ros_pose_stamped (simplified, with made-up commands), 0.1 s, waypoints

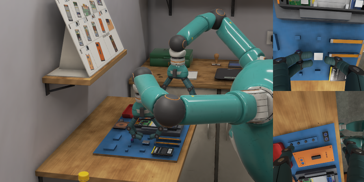R 386 -145 981, 0 0 -100, -99 17 0, 126, tips 0 -75 146, 12 74 147, -12 74 147. L 445 197 931, -4 0 -100, -100 1 4, 26, tips 0 22 130, 12 -22 131, -12 -21 131. Base. Camera 89 1681 1602, 24 -92 -30, -97 -25 -2
right_pose: {position: {x: 0.3860, y: -0.1454, z: 0.9813}, orientation: {x: 0.646, y: -0.764, z: 0.000, w: 0.001}}
right_gripper: {position: 0.1261}
right_thumb: {thumb_x: 0.0000, thumb_y: -0.0749, thumb_z: 0.1456}
right_index: {index_x: 0.0115, index_y: 0.0737, index_z: 0.1467}
right_middle: {middle_x: -0.0115, middle_y: 0.0737, middle_z: 0.1467}
left_pose: {position: {x: 0.4445, y: 0.1971, z: 0.9313}, orientation: {x: 0.705, y: -0.709, z: -0.013, w: 0.015}}
left_gripper: {position: 0.0263}
left_thumb: {thumb_x: 0.0000, thumb_y: 0.0223, thumb_z: 0.1298}
left_index: {index_x: 0.0115, index_y: -0.0215, index_z: 0.1308}
left_middle: {middle_x: -0.0115, middle_y: -0.0207, middle_z: 0.1307}
base: {forward: 0.0000, left: 0.0000, turn_left: 0.000}

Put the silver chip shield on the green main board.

right_pose: {position: {x: 0.3858, y: -0.1451, z: 0.9810}, orientation: {x: 0.646, y: -0.764, z: 0.000, w: 0.001}}
right_index: {index_x: 0.0115, index_y: 0.0736, index_z: 0.1468}
right_middle: {middle_x: -0.0115, middle_y: 0.0736, middle_z: 0.1468}
left_pose: {position: {x: 0.4445, y: 0.1971, z: 0.9273}, orientation: {x: 0.706, y: -0.708, z: -0.015, w: 0.015}}
left_gripper: {position: 0.0268}
left_thumb: {thumb_x: 0.0000, thumb_y: 0.0228, thumb_z: 0.1300}
left_index: {index_x: 0.0115, index_y: -0.0213, index_z: 0.1306}
left_middle: {middle_x: -0.0115, middle_y: -0.0208, middle_z: 0.1306}
base: {forward: -0.0006, left: 0.0001, turn_left: 0.000}
